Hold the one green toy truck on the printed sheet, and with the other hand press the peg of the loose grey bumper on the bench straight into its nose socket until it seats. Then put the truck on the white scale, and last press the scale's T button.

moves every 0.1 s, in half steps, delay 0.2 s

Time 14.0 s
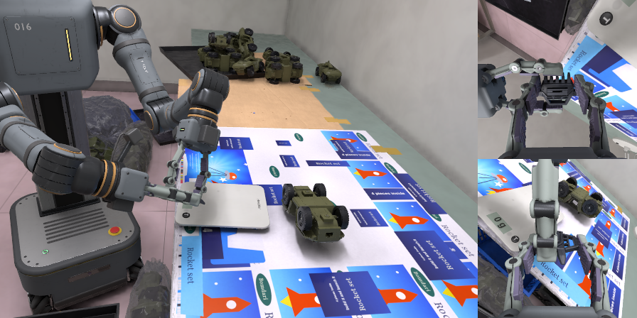C530 R483607387578547540560457433058e379582420 L483607392485578439578547540057e454607484

hold
L499496502
L500488510
L502478518
L506462531499502497500
L516454537499504494500
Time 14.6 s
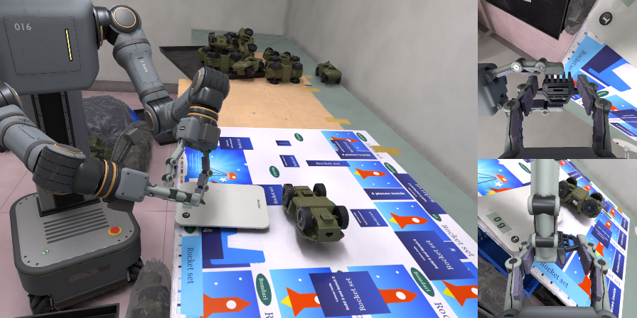C530 R483607387578547540560457433058e379582420 L483607392485578439578547540062e455607484

L538458543501508484500
L564474544503514475500
L591492544503516471500
L613506541502516470500
L623514541500514471500
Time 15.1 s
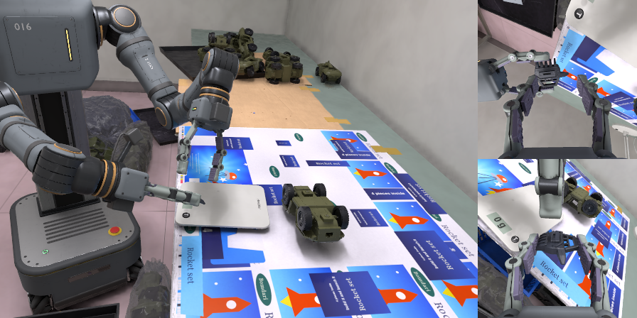C530 R483607387579547540560457433058e379582420 L492599401489579440585538536062e462604488

L627516541500512471540
L627514541500512471540
L626516543500512471540
L624516542500512471540
R494494498501502498500 L623518543502510472537
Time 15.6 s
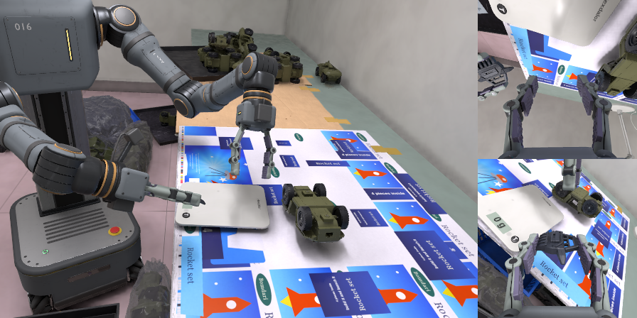C530 R483607387579547540560457433058e379582420 L520602410500581441595518525065e473597496

R492486487503504495500 L615516541501508474500
R490474472504510491500 L603514537500508476500
R488458450506516485500 L580510528499506480500
R483444433508520478500 L557506522501504484500
R479434418510526471500 L528502512
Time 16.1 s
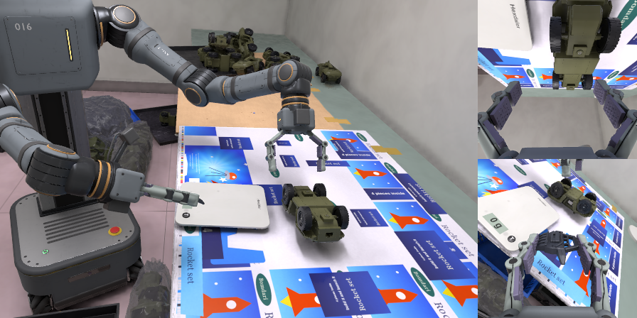C530 R482605384582544538556456430058e378582419 L547606419510580441599500516106e480589500

R476426411510528468500 L509500504
R476424408511530466500
R474424407511532466500
R473424409513532467500
R472426410512532469500
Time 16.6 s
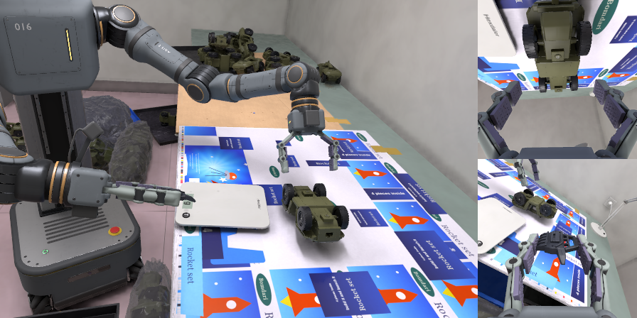C530 R478590364595522523530452418058e372584414 L552607421513580441599495515106e482586500

R472428417510530471500 L497496501498500499500
R475436427509526472500
R478448444508522478500
R484464460506516485500
R489480480
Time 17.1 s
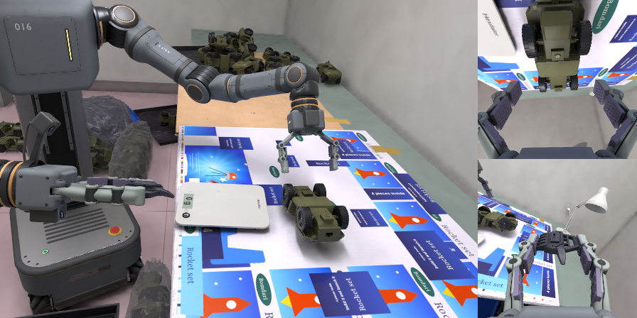C530 R473574345600498501500456410058e368583410 L552607421514579441599494515106e482586500

R495490494
hold
hold
hold
hold
hold
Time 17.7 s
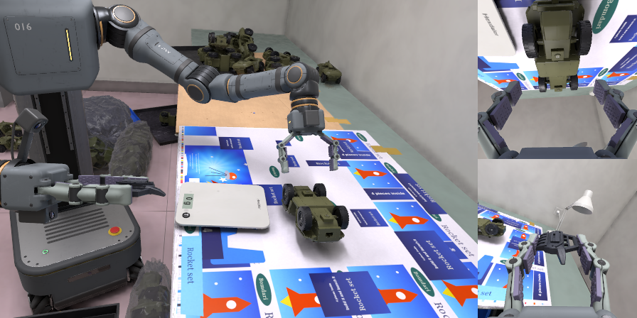C530 R472571341600493496493458410058e367582409 L552607421514579441599495515106e482586500

R495498504 L496496499
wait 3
L499508494
L502520487
L504538476
L507546468501500498500
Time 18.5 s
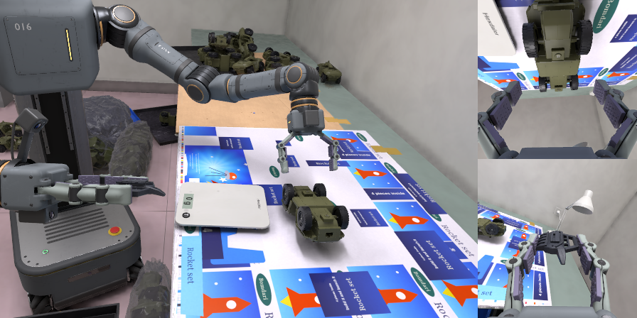C530 R471571341600493496494458410058e367583410 L552607420514579441599494515106e482586500

L507548466
L505544467
L504536473
L503528478
L501520484
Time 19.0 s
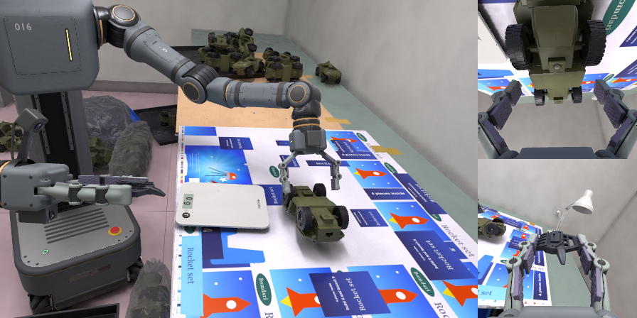C530 R471571341600494496493458410058e367583410 L554618413513580441599494515106e480583493

L498514489
L498506496
hold
L496498502500500500500
L494496501500500500460
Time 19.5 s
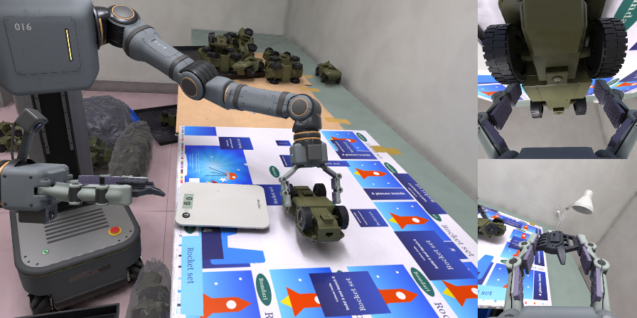C530 R471571341600494496493458410058e367583410 L555623409514580441599494515106e479579488

L494496501500500500460
L496496502500500500460
L496496502500500500460
L496496502500500500460
L496496502500500500460
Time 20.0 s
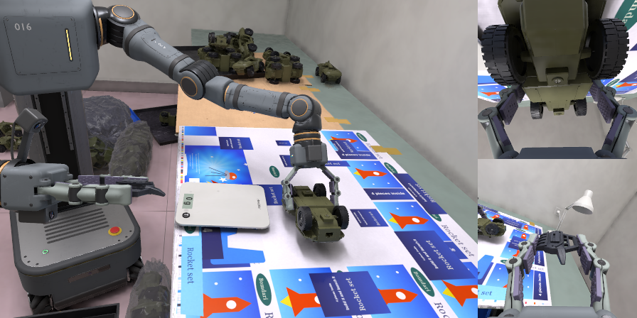C530 R471571341600494496493458410058e367583410 L555623409513580441599494515089e479579488

L494496501500500500490
L494496501500500500490
L494496501500500500490
L496496502
hold
hold
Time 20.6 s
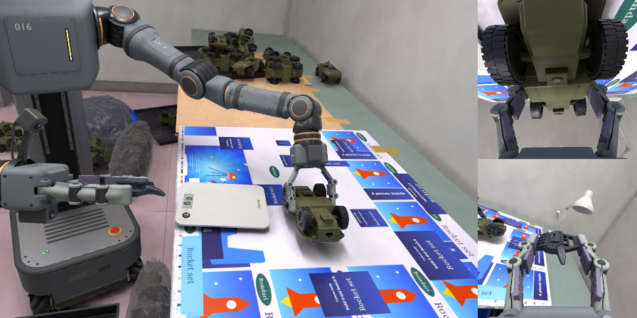C530 R471571341600494496493458410058e367583410 L555623409513580441599494515081e479579488

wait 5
L495496504
hold
hold
hold
R496498502518500498500 L496484502
